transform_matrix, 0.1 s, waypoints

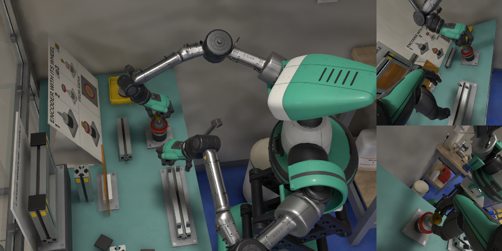R 511 -180 135, 0 0 -100, -97 -25 0, 24, tips 15 26 124, 24 67 126, 7 64 125, -10 43 56, -21 42 51. L 441 64 202, -1 0 -100, -87 49 0, 68, tips 15 -5 125, 24 -88 126, 6 -88 126, -10 -40 66, -21 -39 60. Base. Camera 437 942 1502, -2 -62 -78, -100 -2 4
right matrix: 0.246 -0.969 0.002 0.511 -0.969 -0.246 -0.002 -0.180 0.003 -0.002 -1.000 0.135; gripper: 0.024; thumb: 0.015 0.026 0.124; index: 0.024 0.067 0.126; middle: 0.007 0.064 0.125; ring: -0.010 0.043 0.056; little: -0.021 0.042 0.051
left matrix: -0.495 -0.869 -0.005 0.441 -0.869 0.495 0.000 0.064 0.003 0.004 -1.000 0.202; gripper: 0.068; thumb: 0.015 -0.005 0.125; index: 0.024 -0.088 0.126; middle: 0.006 -0.088 0.126; ring: -0.010 -0.040 0.066; little: -0.021 -0.039 0.060
base: 0.000 0.000 0.000

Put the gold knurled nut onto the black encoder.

right matrix: 0.238 -0.971 0.004 0.511 -0.971 -0.238 -0.003 -0.178 0.004 -0.003 -1.000 0.135; gripper: 0.010; thumb: 0.017 0.038 0.121; index: 0.022 0.059 0.124; middle: 0.007 0.058 0.123
left matrix: -0.495 -0.869 -0.009 0.441 -0.869 0.495 0.002 0.064 0.002 0.009 -1.000 0.202
